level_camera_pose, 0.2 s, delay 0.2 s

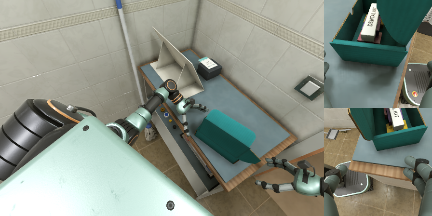R 404 601 129, -56 70 44, 72 15 68, 97, tips 0 -62 146, 12 52 147, -12 52 147. L 184 645 375, 67 54 -51, -61 0 -79, 126, tips 0 90 136, 12 -89 137, -12 -89 137. Base. Head 38 54. Camera 711, 0 81 59, 100 0 0
R601650282444570544572515568097t500500500i500500500m500500500 L546661344567554449439500421126t500500500i500500500m500500500 B500500500 E500500

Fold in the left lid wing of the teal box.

R594648274449577539577520560068t500514500i500482500m500482500 L549664342567555449439500421126
